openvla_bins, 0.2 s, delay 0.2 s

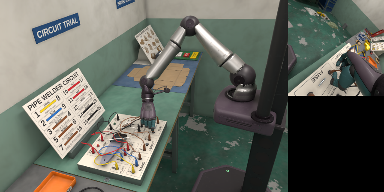R 44 164 1187, 7 86 50, 0 50 -87, 10, tips 18 29 106, 18 65 108, 6 44 74, -10 40 66, -22 39 59. Base. Camera 1591, -7 -86 -50

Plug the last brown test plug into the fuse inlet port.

128 128 128 128 128 128 5 128 128 128 128 125 128 128 128 128 128 128 128 128 128 128 128 128 128
